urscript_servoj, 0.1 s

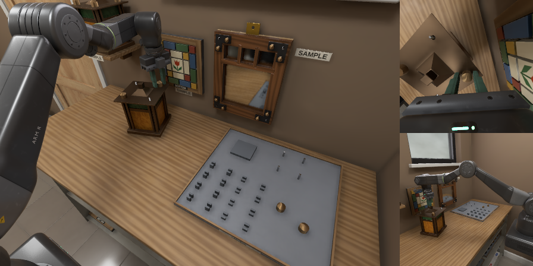R joints -22 68 25 0 87 -52, 772 216 193, 0 0 -100, 96 -28 0, 32. Torso joints 521. Base. Camera 187 -341 596, 64 40 -66, 51 -86 -3
servoj([-0.3806, 1.1932, 0.4297, 0.0030, 1.5163, -0.9071])
rq_move(181)
set_torso([0.521])
set_base([0.000, 0.000, 0.0000])

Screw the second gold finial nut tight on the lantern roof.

servoj([-0.3814, 1.1902, 0.4370, -0.0014, 1.5079, -1.4120])
